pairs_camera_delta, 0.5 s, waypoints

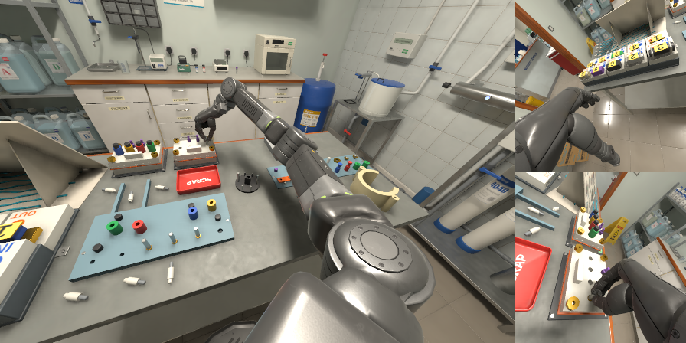R -208 -140 706, -13 74 66, -99 -15 -2, 0, tips 15 38 124, 23 50 125, 5 56 126, -10 42 58, -21 41 53. L -521 296 -177, -7 75 66, 74 48 -47, 96, tips 15 12 123, 21 -106 124, 4 -106 125, -13 -107 122, -28 -104 102. Base. Head -48 38. Camera 474, 8 -75 -66

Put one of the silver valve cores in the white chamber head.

R: position x=+0 y=+0 z=+0 grip=+15 thumb thumb_x=+0 thumb_y=-7 thumb_z=+0 index index_x=+1 index_y=+12 index_z=+0 middle middle_x=+0 middle_y=+9 middle_z=+0 ring ring_x=+0 ring_y=+0 ring_z=+3 little little_x=+0 little_y=-1 little_z=+2 | L: position x=+0 y=+0 z=+0 | base forward=+0 left=+0 turn_left=+0.0
